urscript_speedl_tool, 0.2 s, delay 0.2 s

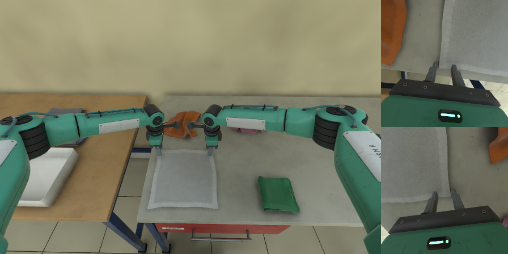R 90 656 481, 0 100 -6, -2 6 100, 35. L -145 654 482, 1 100 -5, 0 -5 -100, 35. Base. Head 0 46. Camera 1485, 0 72 69, 100 0 0

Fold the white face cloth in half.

speedl(in_tool([0.000, 0.000, 0.000, 0.00, 0.00, 0.00]), a=5) # right
rq_move(174) # right
speedl(in_tool([-0.001, -0.002, 0.001, 0.00, 0.00, 0.00]), a=5) # left
rq_move(174) # left
set_base([0.000, 0.000, 0.00])
set_head([0.00, 0.00])
